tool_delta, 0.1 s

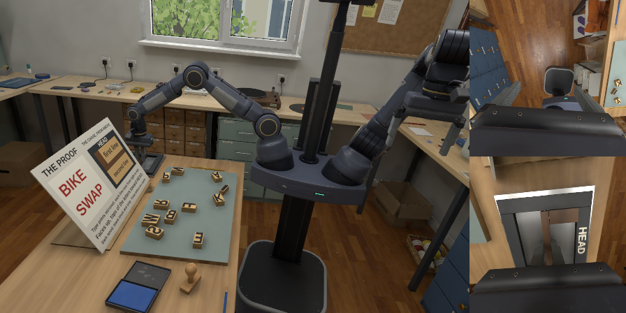R -378 636 1156, 0 100 0, -100 0 5, 13. L 463 252 628, 0 100 0, -96 0 28, 110. Base. Camera 667, 4 45 89, 100 -8 0

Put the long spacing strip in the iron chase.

R500500500500500500515 L500500500500500500500 B500500500
